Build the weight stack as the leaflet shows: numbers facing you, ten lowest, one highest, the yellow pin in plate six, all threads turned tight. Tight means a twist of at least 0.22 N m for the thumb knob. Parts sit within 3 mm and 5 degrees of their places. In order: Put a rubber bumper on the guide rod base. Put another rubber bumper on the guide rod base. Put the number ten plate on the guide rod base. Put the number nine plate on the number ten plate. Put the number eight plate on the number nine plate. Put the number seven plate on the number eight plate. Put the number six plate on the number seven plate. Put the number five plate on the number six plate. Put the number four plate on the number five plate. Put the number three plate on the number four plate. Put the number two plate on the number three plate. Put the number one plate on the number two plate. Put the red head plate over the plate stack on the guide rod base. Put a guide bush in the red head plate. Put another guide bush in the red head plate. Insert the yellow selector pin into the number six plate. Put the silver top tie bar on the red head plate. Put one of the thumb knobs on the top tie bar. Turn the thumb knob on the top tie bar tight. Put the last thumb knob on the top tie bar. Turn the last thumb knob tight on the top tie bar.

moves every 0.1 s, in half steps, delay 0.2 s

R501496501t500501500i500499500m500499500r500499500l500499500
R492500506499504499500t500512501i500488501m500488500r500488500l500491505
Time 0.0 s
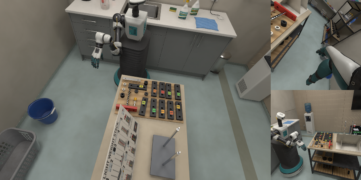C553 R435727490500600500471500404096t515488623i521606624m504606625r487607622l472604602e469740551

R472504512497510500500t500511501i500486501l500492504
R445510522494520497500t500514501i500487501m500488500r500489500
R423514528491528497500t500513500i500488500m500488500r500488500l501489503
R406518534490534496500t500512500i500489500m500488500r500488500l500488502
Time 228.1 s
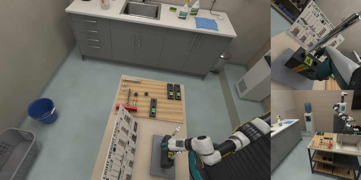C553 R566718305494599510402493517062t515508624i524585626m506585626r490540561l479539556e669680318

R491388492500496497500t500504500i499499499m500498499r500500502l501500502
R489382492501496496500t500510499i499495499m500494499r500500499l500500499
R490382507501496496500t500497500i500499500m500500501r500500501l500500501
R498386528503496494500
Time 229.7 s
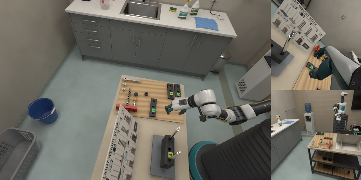C553 R572690353503599510401502510054t515512624i523581625m506582626r490540566l479539560e661683348

R522550600500498500500
R524552602
R525552600499500499500
R525552600
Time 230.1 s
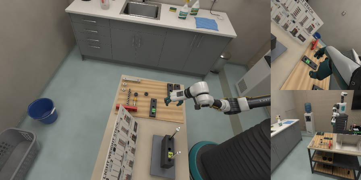C553 R576701375503599510401502510054t515512624i523581625m506582626r490540566l479539560e669689368

R527552599500500500500
R528554600
R531554600
R531552597
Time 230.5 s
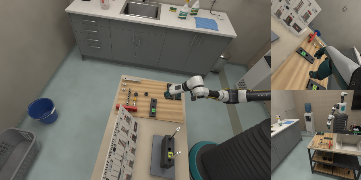C553 R580712395504599510401503510054t515512624i523581625m506582626r490540566l479539560e678690388

R534554597
R534556594499500501500
R535560593
R535560590500500503500
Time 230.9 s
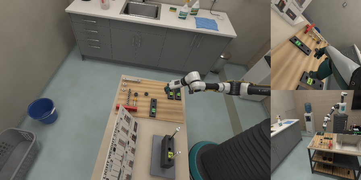C553 R586724416504599510400503509054t515512624i523581625m506582626r490540566l479539560e688686403

R535558579
R532556565501502504500
R526548545
R517536528500502503500
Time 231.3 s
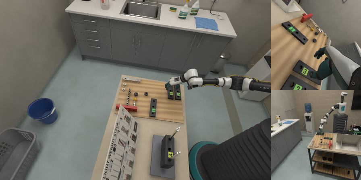C553 R593737434503600509400502509054t515512624i523581625m506582626r490540566l479539560e695683411

R510520513
hold
R503498497
hold
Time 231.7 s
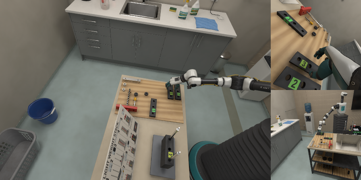C553 R597746442501600509401500511054t515512624i523581625m506582626r490540566l479539560e696683411

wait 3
R500496497
hold
R500496497
hold
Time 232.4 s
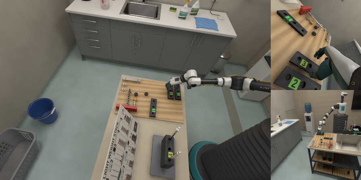C553 R597746442501600509401500511054t515512624i523581625m506582626r490540566l479539560e696683411

hold
hold
R503512500
R503526503
R503532503
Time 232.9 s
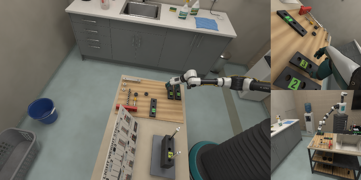C553 R597746442501600509401500511054t515512624i523581625m506582626r490540566l479539560e696683411

R503528503
R504526499
R503518497
R500510497
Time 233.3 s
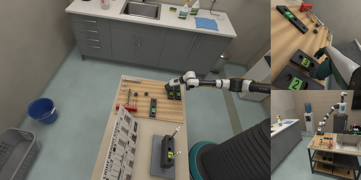C553 R597753443501600509401501511054t515512624i523581625m506582626r490540566l479539560e693686407

hold
R499496499
R499494499
R499494499
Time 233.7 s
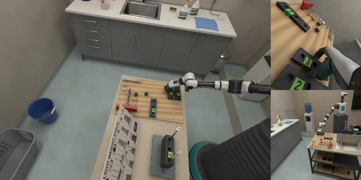C553 R597756443501600509401500511055t515511624i523581625m506582626r490540566l479539560e691686405

R499496499
R503498497
R506498497t499503500
hold
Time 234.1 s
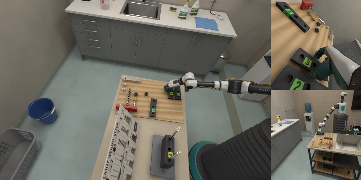C553 R596756443501600509401500511057t515510624i523581625m506582626r490540566l479539560e691686405

Rt500503500
R503496497t500503500
Rt500501500i500495500m500495500
hold
Ri500495500m500495500
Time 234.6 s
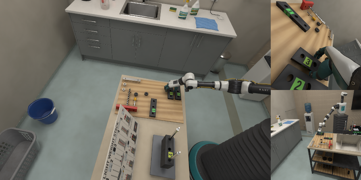C553 R597756443501600509401500511055t515512624i523581625m506582626r490540566l479539560e691687405

Rt500499500i500495500m500494500
Rt500499500i500495500m500494500
Rt500501500i500495500m500494500
Rt500508500i500497500m500497499l500500499
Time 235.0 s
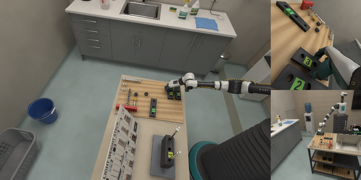C553 R597756443501600509401500511049t515511624i523574626m506575626r490540566l479539560e691687405

Rt501521497i499493498m500493497r500500497l500500498
Rt502532494i499487497m500488495l501500497
Rt503533493i499485496m499485495r500500497
Rt503533492i499483496m499483495r500500497l501501497
Rr500500497
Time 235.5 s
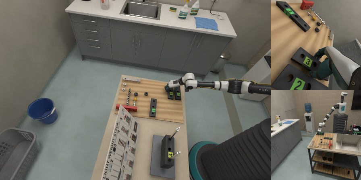C553 R597756443501600509401500511045t515514624i523573625m507573625r490540564l479539558e691687405

Ri498483496r500500497l500500498
R503494497500500500500r500500497l500500498
hold
R503492497r500501497l500501498
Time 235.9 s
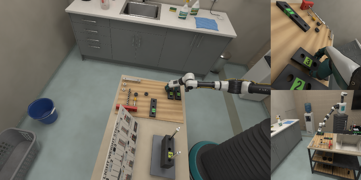C553 R597756443501600509401500511044t515514625i524572625m506573625r490540561l479540555e692687405

R503482497
R501468499
R499444496t502533492r500501499l500501498
R494422492
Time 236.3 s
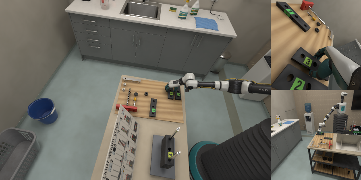C553 R597756443501600509401500510044t515514625i524573626m506573626r490541557l478541553e692687406

R484404473
R473402454499500499500m500483494r499501499
R461406434
R458414423497500497500
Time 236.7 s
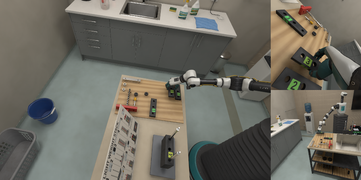C553 R595745441501600509401500511044t516514625i524573626m506573626r490542556l478542551e695683411

R458416414499502499500
R461418414
R464422411499502501500
R463420409497502500500
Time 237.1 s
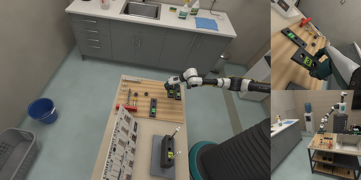C553 R587728426502600508401501511044t516514625i524573626m507573626r490542556l478542551e689683407

R465422407497502500500
R466422408499504501500
R468424407
R469424406499502501500
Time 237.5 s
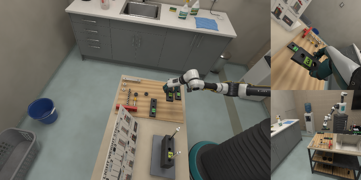C553 R578714409502600506401501513044t516514625i524573626m507573626r490542556l478542551e679686395

R472424406499502501500
R472424406497504503500
R475424406
R476424404499502501500
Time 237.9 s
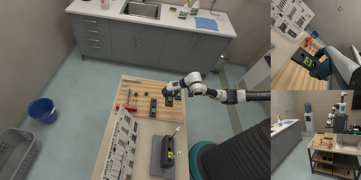C553 R571701390501600505401500515044t516514625i524573626m507573626r490542556l478542551e668685379

R478424406499502501500
R479424404499504501500
R480424403
R485426401500502503500
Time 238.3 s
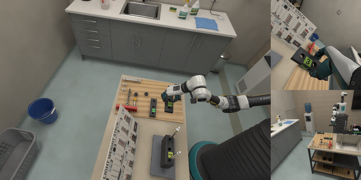C553 R565688371500600504401500517044t516514625i524573626m507573626r490542556l478542551e659679361

R487428401
R492430397500500503500
R497434394501500501500
R504442390503500503500
